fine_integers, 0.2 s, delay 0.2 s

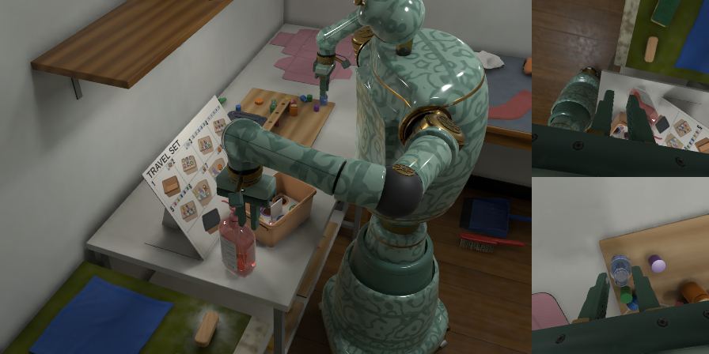R 108 -612 850, 0 1 -100, 50 87 1, 31. L 496 342 1116, -1 0 -100, 86 -52 -1, 18. Base. Camera 559 1159 1898, -10 -77 -63, -99 14 -2
10760,-61228,85026,-8092,-30339,-181,3085,49601,34159,111577,-27285,-15383,145,1826,0,0,0

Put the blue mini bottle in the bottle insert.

10764,-61131,84837,-8230,-30346,-61,0,49635,34160,111600,-27285,-15380,149,1826,16,-21,4
